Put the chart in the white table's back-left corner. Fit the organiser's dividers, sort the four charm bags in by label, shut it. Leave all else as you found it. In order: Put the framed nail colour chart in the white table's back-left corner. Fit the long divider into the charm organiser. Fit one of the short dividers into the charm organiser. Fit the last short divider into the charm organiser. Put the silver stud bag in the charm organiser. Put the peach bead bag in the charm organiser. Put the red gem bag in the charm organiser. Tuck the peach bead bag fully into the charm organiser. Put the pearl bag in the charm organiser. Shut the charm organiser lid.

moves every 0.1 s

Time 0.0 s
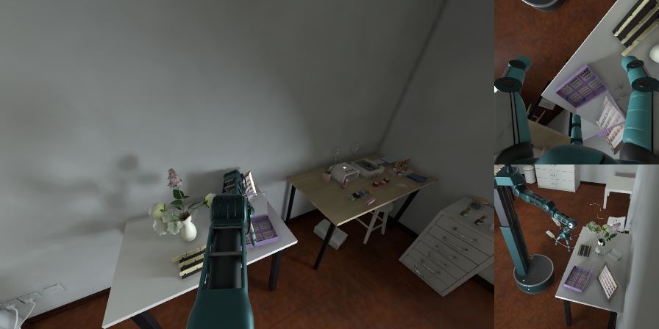C531 R495658372500600500444500583148t500416653i573542653m427542653e489580324 E466531

hold
R501502501501502500500t500506500i495497500m505497500
R504504502502504499500t500512500i490494500m510494500
R504505501502504499500t500511500i490494500m510494500
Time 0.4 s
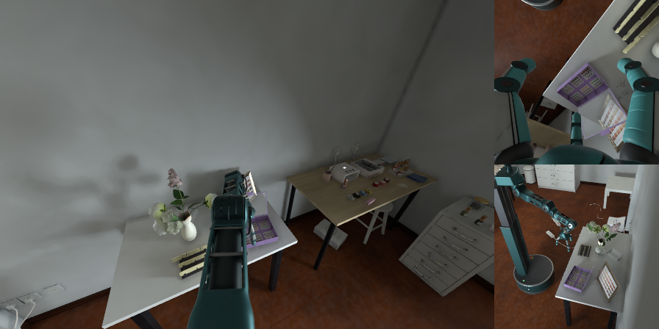C531 R496659373501600501447499585134t500425653i565538653m435538653e490581324 E466531

Rt500509500i491495500m509495500
Rt500506500i491495500m509495500
R500499500t500505500i491495500m509495500
Rt500505500i491495500m509495500
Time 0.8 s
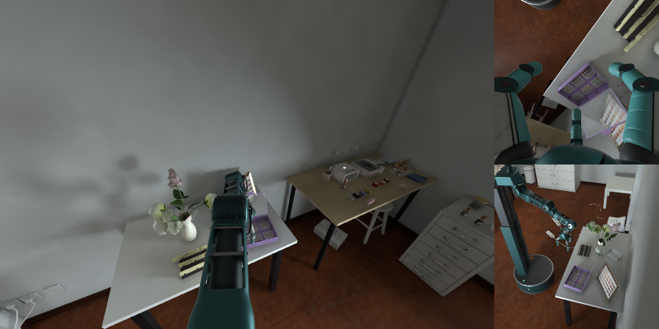C531 R496659373501600502448499585112t500433653i555532653m445532653e490580324 E466531

Rt500507500i491495500m509495500
R500500501500501500500t500508500i491495500m509495500
R502501503502503500500t500508500i490494500m510494500
R504502507505505500500t500508500i490494500m510494500
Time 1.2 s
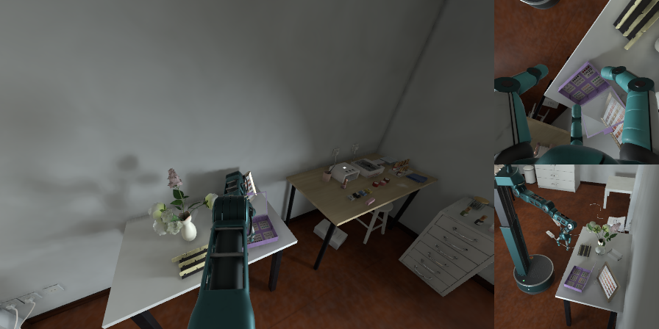C531 R497660373501600504450497587089t500442653i544525653m456525653e490581324 E466531

R508502514508509499500t500508500i490494500m510494500
R512502519511514498500t500508500i491495500m509495500
R517503524514519499500t500509500i495497500m505497500
R521500529517523499500t500512500i497498500m503498500
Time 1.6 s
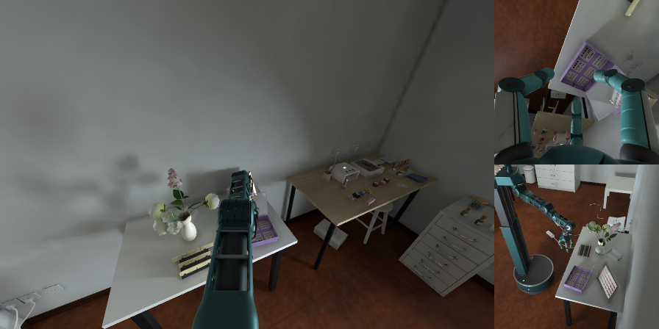C531 R503660383505598520470482594068t500453653i535520653m465520653e494584324 E466531

R526500530519527499500t500502499i496498499m504498499
R529497531520531500500t500510497i484491495m516491495
R534495530521534501500t500504500i499500500m501500500
R537492528522538502500t500510499i493496498m507496498
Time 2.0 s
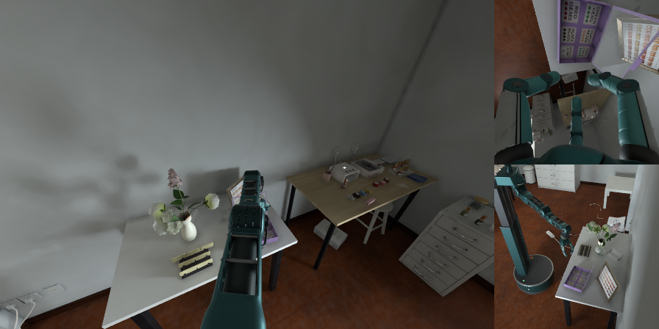C531 R516658396520589542514455588050t500462652i527516651m473516651e500588323 E466531

R540490524521541505500t500500501i508504502m492505502
R541490518520542507500
R541489513519542509500
R538491507518542511500
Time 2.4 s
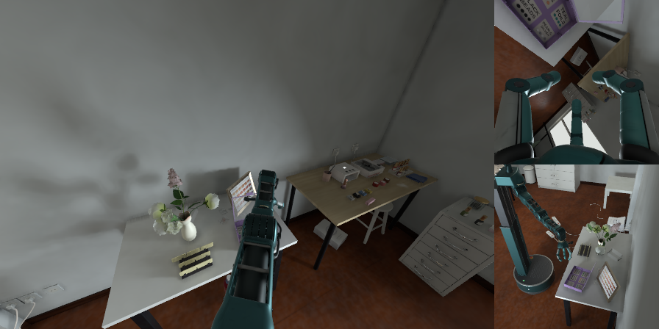C531 R533654403539579547564440549059t500462652i532519652m467519652e508594320 E466531

R536489503517542513500
R531490499516539515500
R527492497514536516500
R522494495512532516500
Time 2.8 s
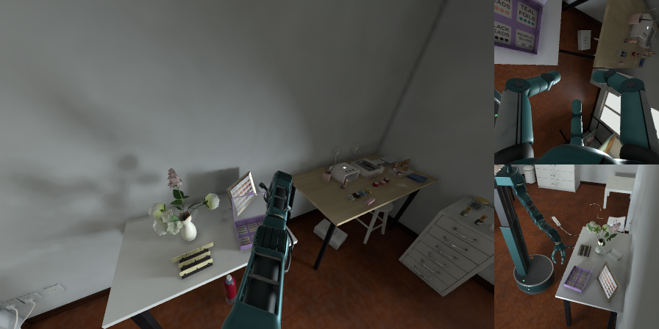C531 R546650403546580539588453493060t500462652i533519652m467519652e516602316 E466531

R518493495511529516500
R513494495509525515500
R510495496507520513500
R507496497506515511500
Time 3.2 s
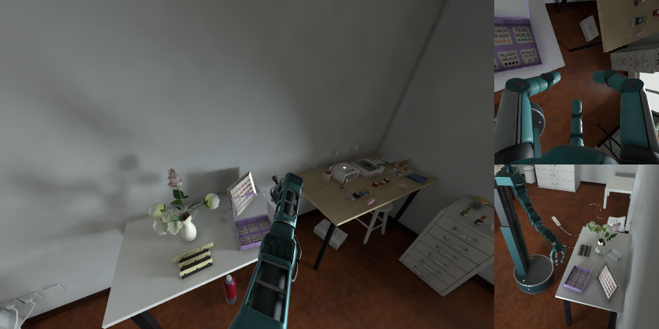C531 R551648401541585534587474459060t500462652i533519652m467519652e520606313 E466531

R505497498505510508500
R502498499503506505500
hold
hold
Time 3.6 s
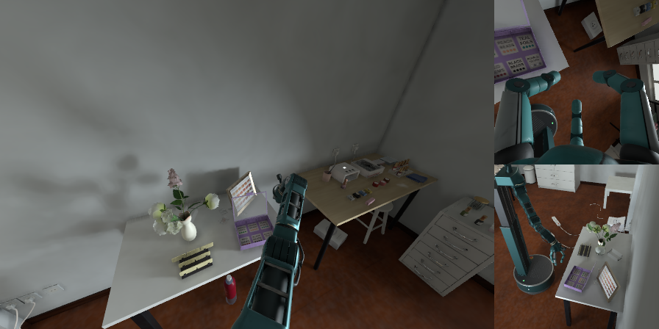C531 R552647400538586534585481451060t500462652i533519652m467519652e522607311 E466531

hold
B502500500
B508500500
B517500501
B526500501
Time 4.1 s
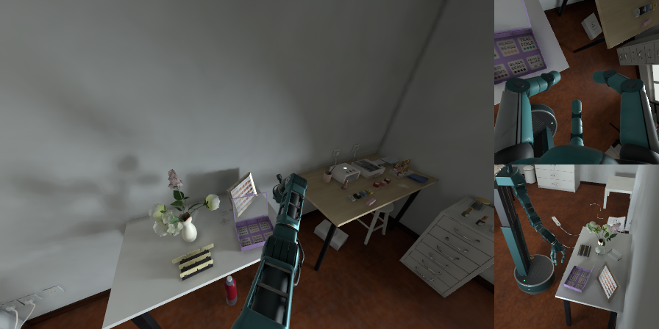C531 R551647401538586534585482451060t500462652i533519652m467519652e521607313 E466531

B536500501
B544500502
B552500502
R499501501 B558500502
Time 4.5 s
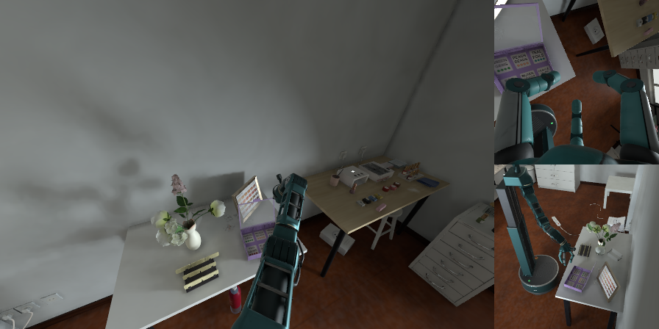C531 R552647400538586534585481451060t500462652i533519652m467519652e521607312 E466531

B564500502
B568500503
B571500503
B572500503
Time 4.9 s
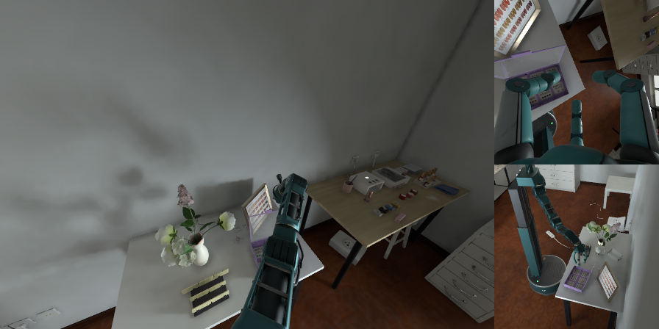C531 R552647400538586534585481451060t500462652i533519652m467519652e522607312 E466531

B572500503
B570500503
B568500502
B564500502
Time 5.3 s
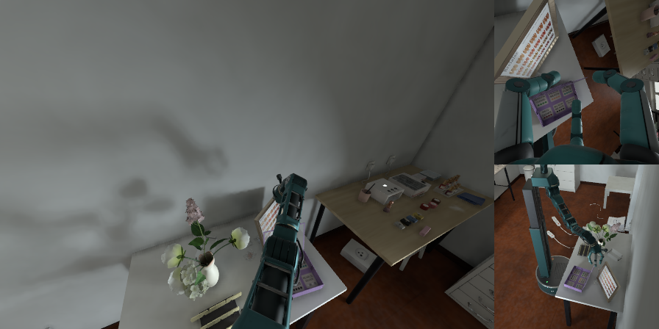C531 R552648400538586534585481451060t500462652i533519652m467519652e522607311 E466531

B558500502
B552500502
B545500502
B537500502
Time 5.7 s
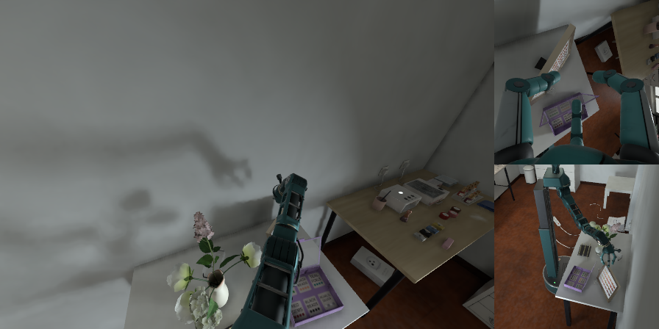C531 R552648400539586534585481451060t500462652i533519652m467519652e522607311 E467531

B528500501
B518500500
B509500500
hold
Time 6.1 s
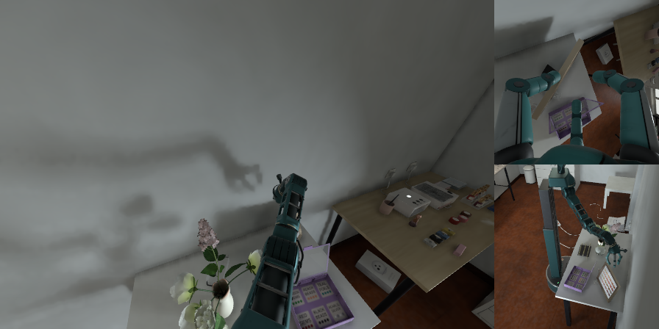C531 R552648400539586534585481451060t500462652i533519652m467519652e522607310 E467531

hold
hold
hold
hold
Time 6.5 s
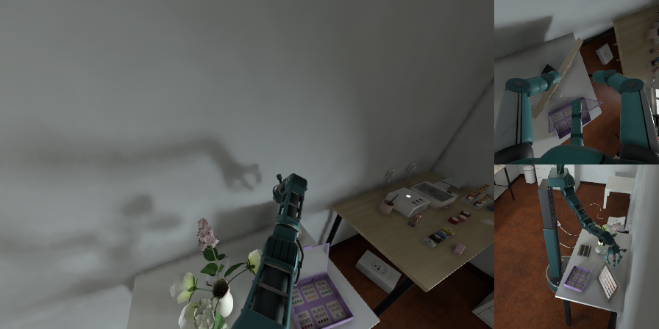C531 R552647400538586534585481451060t500462652i533519652m467519652e521607312 E466531

hold
hold
hold
R500501499
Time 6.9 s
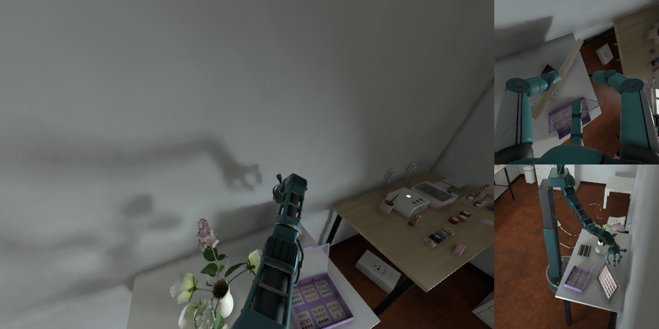C531 R552647400538586534585481451060t500462652i533519652m467519652e522607311 E466531

R500506500e500507500
R500515501e500515500
R500523500e500522500
R500527500e500524499
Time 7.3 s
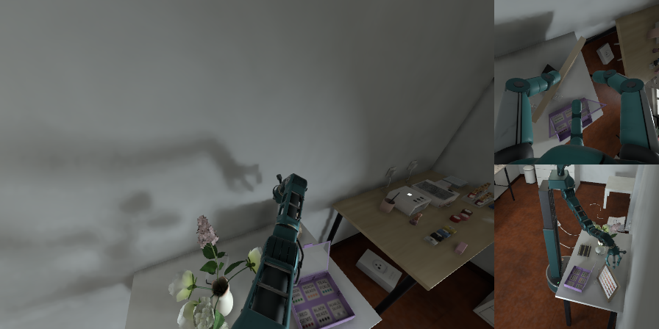C531 R552648400538586534585481451060t500462652i533519652m467519652e522607311 E466531

R500526500e500523499
R500522500e500522500
R500521500e500522500
R499520500e500522500
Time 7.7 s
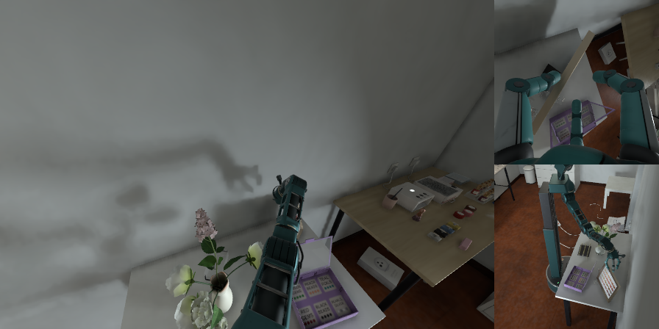C531 R552649400538586534585481451060t500462652i533519652m467519652e522608311 E466531

R499514500e500519501
hold
R500500500
hold
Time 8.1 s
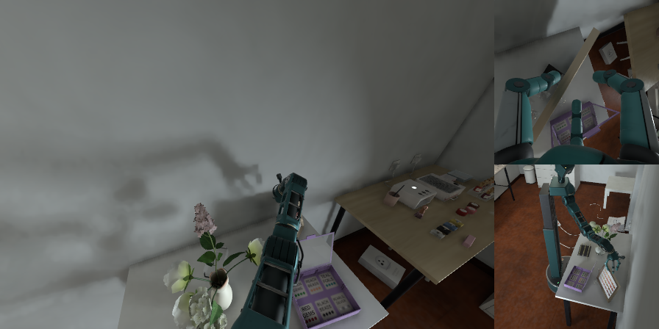C531 R552647400538586534585481451060t500462652i533519652m467519652e522607311 E466531

hold
hold
R500510500500501500500
R500518501
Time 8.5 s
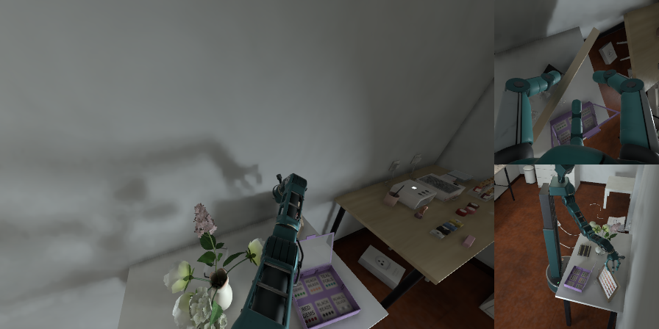C531 R552648400539586534585481451060t500462652i533519652m467519652e522608311 E466531

R500523500500501500500
R500522500500501500500
R501522499
R502519499
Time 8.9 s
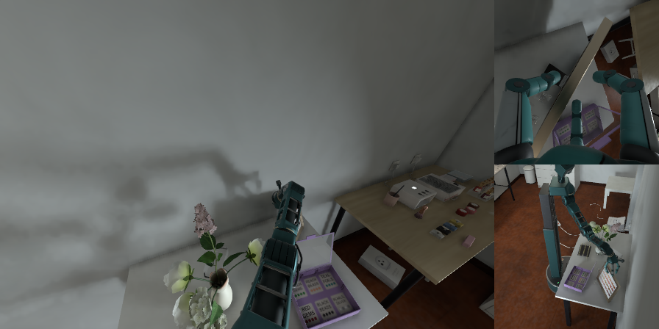C531 R552658400539586533584481450060t500462652i533519652m467519652e521609311 E466531

R502517498
R502515498
R501510499
hold
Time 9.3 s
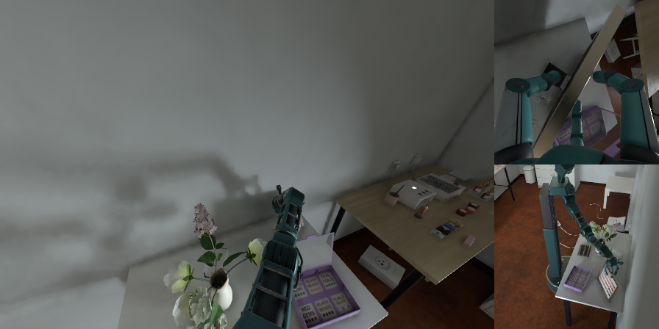C531 R553664400539586533584481450060t500462652i533519652m467519652e521610310 E466531

hold
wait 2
Rt500502500i498499500m502499500
Rt500504500i496498500m504498500
Rt500504500
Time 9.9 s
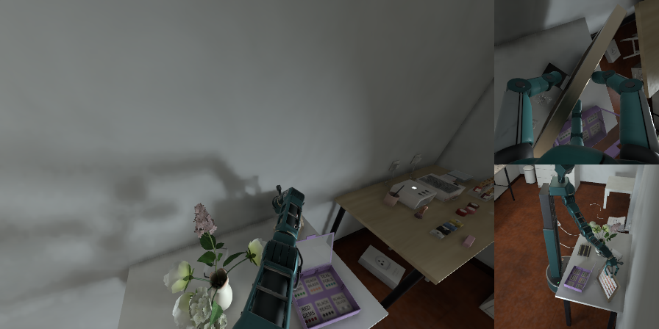C531 R553664400539586533584481450055t500465652i531518652m469518652e521610310 E466531

Rt500504500i496498500m504498500
Rt500504500i496498500m504498500
Rt500504500i496498500m504498500
Rt500504500i496498500m504498500
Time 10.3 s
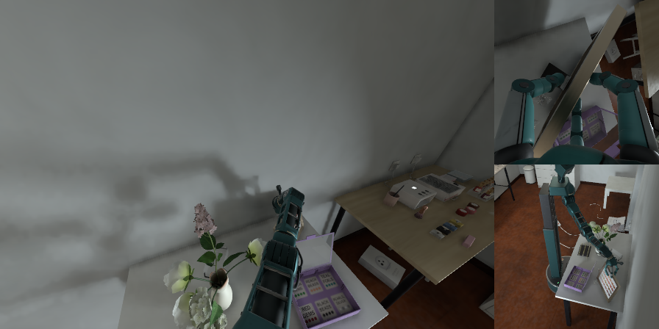C531 R553664400539586533584481450045t500469652i526515652m473515652e521610310 E466531

Rt500504500i496498500m504498500
Rt500504500i496498500m504498500
Rt500504500i496498500m504498500
Rt500504500i496498500m504498500
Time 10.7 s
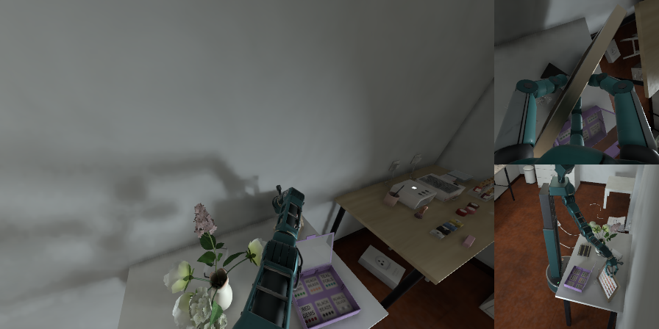C531 R553664400539586533584481450035t500474652i522513652m478513652e521610310 E466531

Rt500504500i496498500m504498500
Rt500504500i496498500m504498500
Rt500504500i496497500m504498500
Rt500504500i495497500m504498500
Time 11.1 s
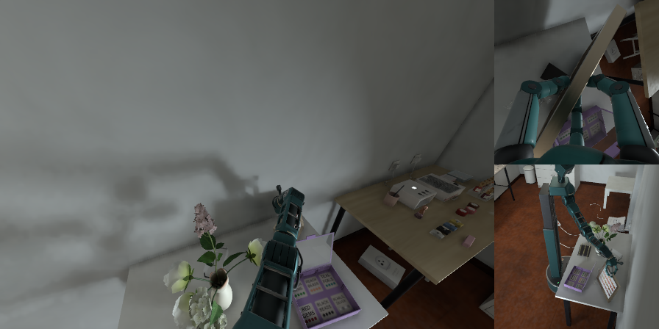C531 R553664400539586533584481450025t500479652i518511653m482510652e521610310 E466531

Rt500504501i495497500m504498500
Rt500504500i495497499m504497500
Rt500499500i494496499m504497500
Ri494496499m505497500
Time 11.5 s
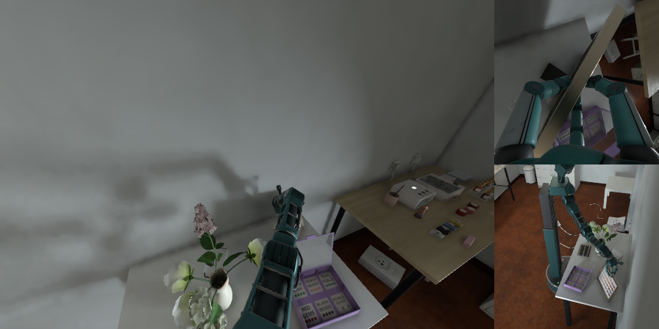C531 R553664400539586533584481450019t500480653i515509654m486508653e521610310 E466531

Ri493496499m505497500
Ri494496499m505497499
Ri494497499m506497499
R500500500i494496499m506497499
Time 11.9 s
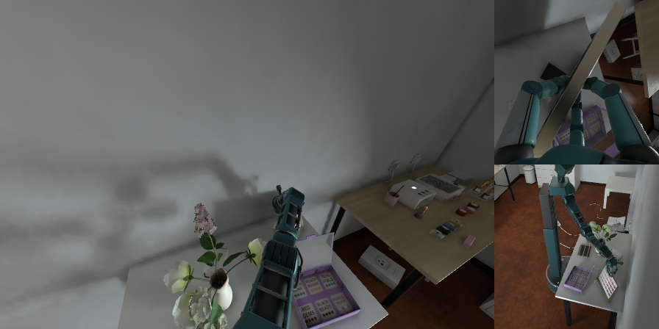C531 R553664400539586533584481450013t500478653i510506654m490506653e521610310 E466531

Ri494496499
Rt500502499i497498498m502499499
Rt500512495i486492491m513492491
Rt500522489i476486481m524486481
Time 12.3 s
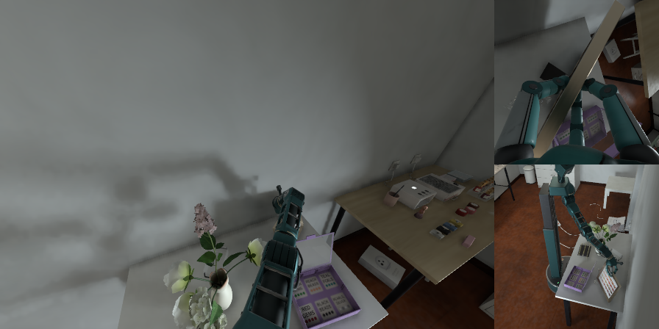C531 R553664400539586533584481450007t500480652i506504652m493504652e521610310 E466531

Rt500528484i470482473m530482473
hold
Rt500526485
hold
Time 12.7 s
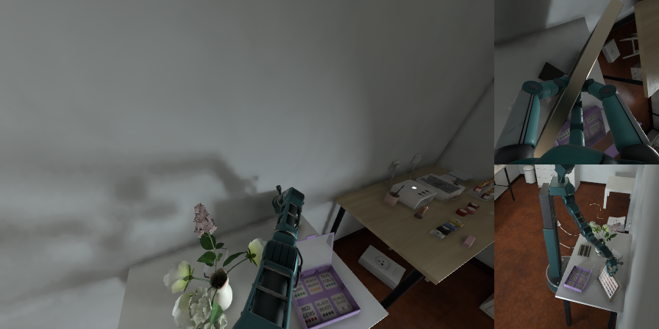C531 R553664400539586533584481450005t500481652i505503651m494503651e521610310 E466531

hold
hold
hold
R505497495
R511495491
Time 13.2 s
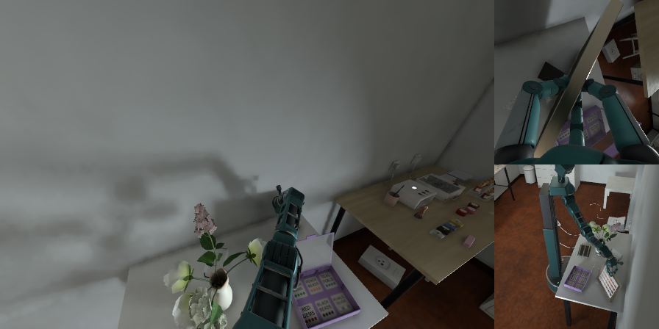C531 R553664399539586533584481450004t500481651i505503651m494503651e522611309 E466531

R515493489t500525486
R515491489
R513483491
R508475493
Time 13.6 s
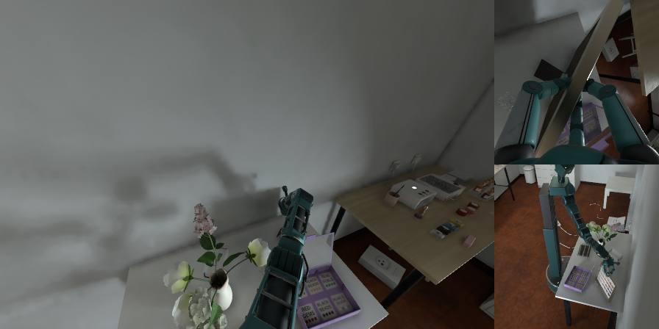C531 R559660395539586533585481450004t500481651i505503651m495503651e525613307 E466531

R504472496m528484475
R503476497
R501485499
R500493499
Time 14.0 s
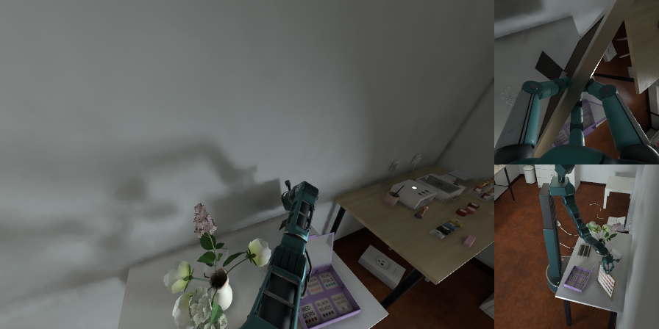C531 R561652394539586533584481450004t500481651i505503651m495503651e526612307 E466531

hold
hold
hold
hold
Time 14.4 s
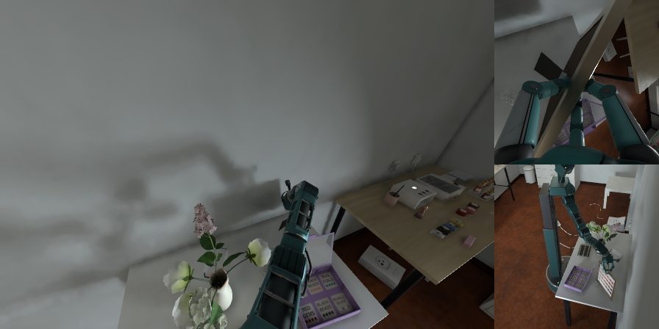C531 R561652394539586533584481450004t500481651i505503651m495503651e526612307 E466531

hold
hold
R499498499
hold
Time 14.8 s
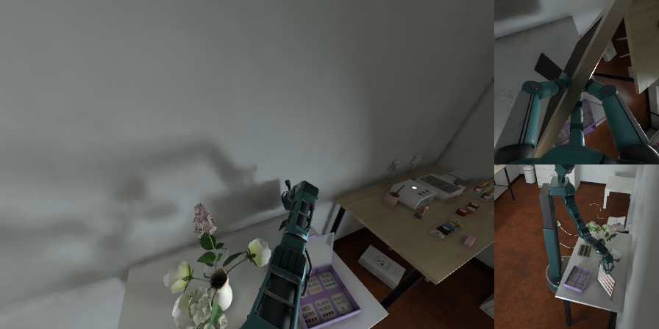C531 R561652394539586533584481450004t500481651i505503651m495503651e526612307 E466531

hold
hold
hold
hold
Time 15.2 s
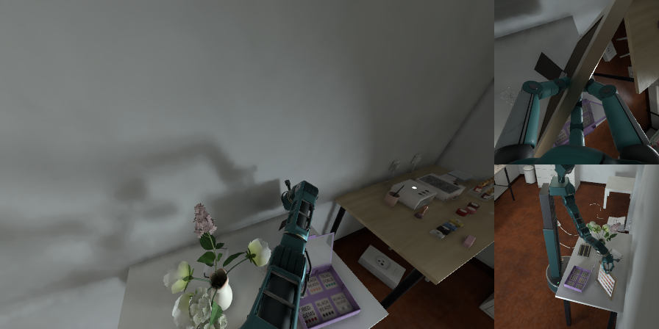C531 R561652394539586533584481450004t500481651i505503651m495503651e526612307 E466531

hold
hold
hold
R499489500
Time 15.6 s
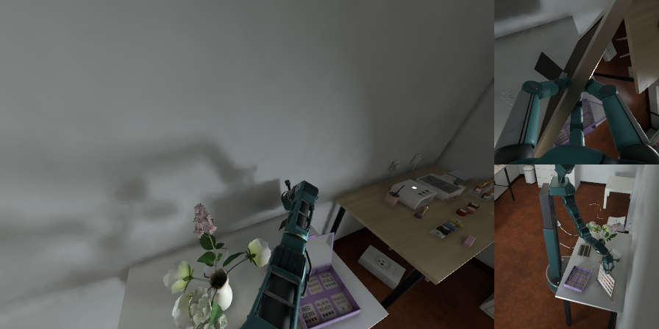C531 R561652394539586533584481450004t500481651i505503651m495503651e526612307 E466531

R497480500
R496472502
R494470501
R492464503
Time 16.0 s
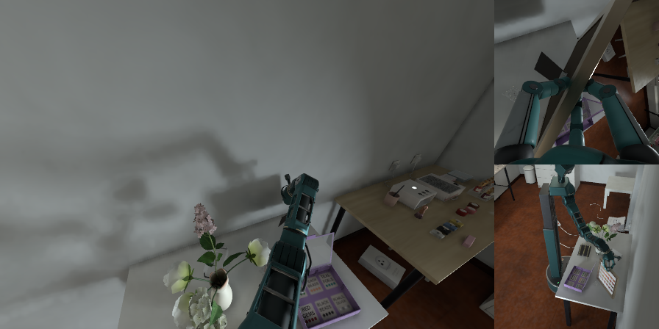C531 R559642394539586533584481450004t500481651i505503651m495503651e526609309 E466531

R490464503
R491468503
R493477501
R496486501
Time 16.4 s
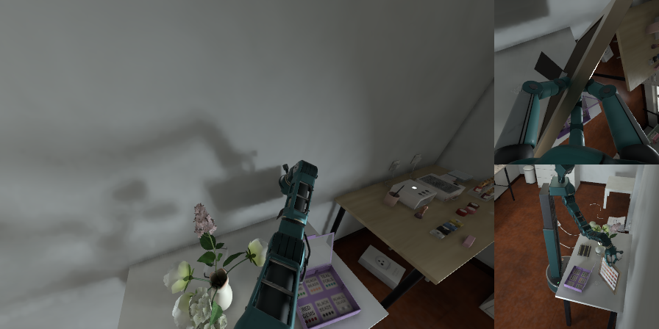C531 R556630396539586533584481450004t500481651i505503651m495503651e525603312 E466531

hold
hold
R500498499
R499496499500501500500
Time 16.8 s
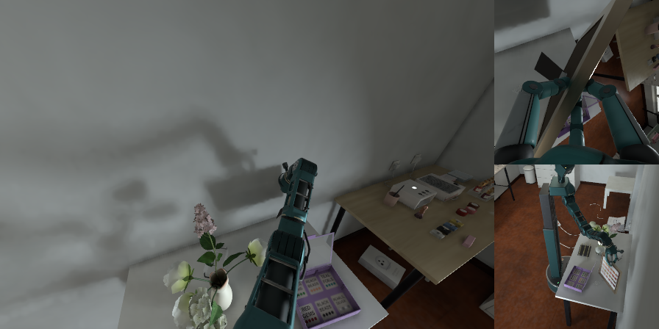C531 R556629396539586533584481450004t500481651i505503651m495503651e525603312 E466531

R492489499499504500500
R483479499498507501500
R474468499497511502500
R468460498496515503500
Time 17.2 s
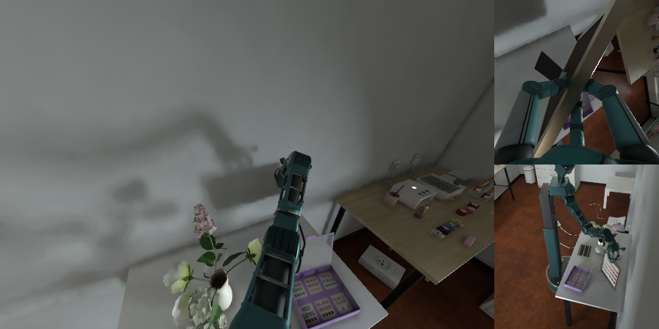C531 R550622395540588527580481442004t500481651i505503651m495503651e521599315 E466531

R464456497497516503500
R463455497497516502500
R463456496498516502500
R464456495499517502500
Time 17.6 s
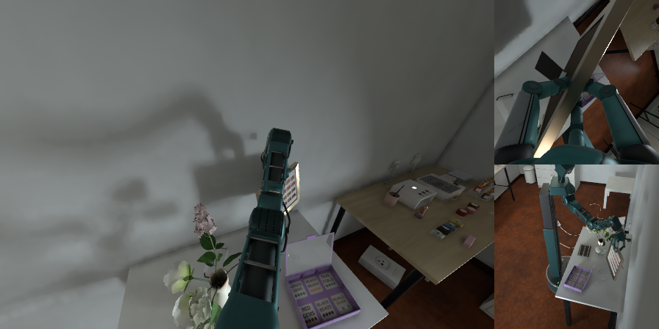C531 R535604394541590513565481426004t500481651i505503651m495503651e512587321 E466531

R464457494500516502500
R463457493501516502500
R463457493502515502500
R463457492503515501500
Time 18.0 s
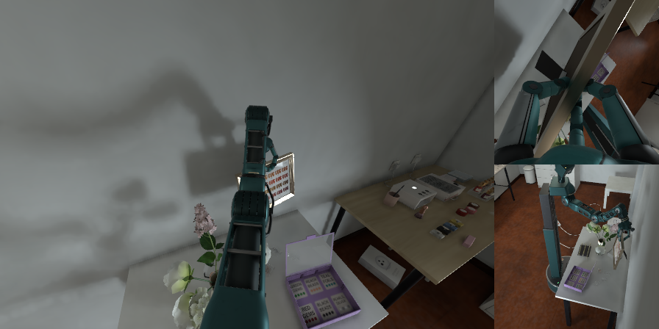C531 R520587391540591505547484413004t500481651i505503651m495503651e501575324 E466531

R463457491503515501500
R463458491503514502500
R463459490504513502500
R462460488505512501500
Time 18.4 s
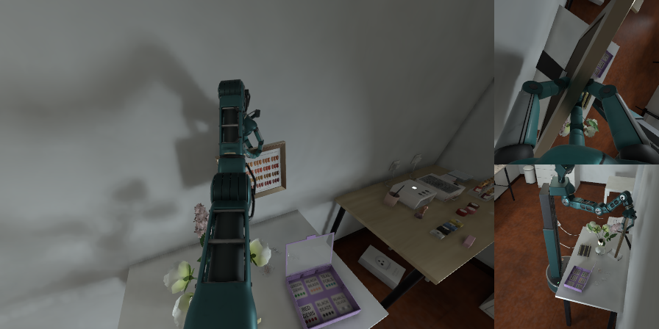C531 R505570388539592501528489405004t500481651i505503651m495503651e490562324 E466531

R461460487505511501500
R461460486505510501500
R460463485505507500500
R459465483504504500500
